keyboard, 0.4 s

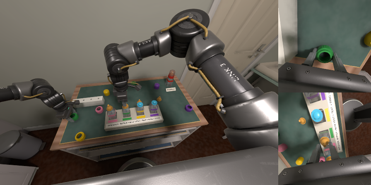R -86 449 325, 0 100 0, 12 0 -99, 28. L -461 601 307, 0 100 0, 13 0 -99, 50. Base. Camera 637, 0 75 67, 100 0 0

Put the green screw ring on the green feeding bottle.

R> d41 r12 w25 L> d46 r64 w2 x5
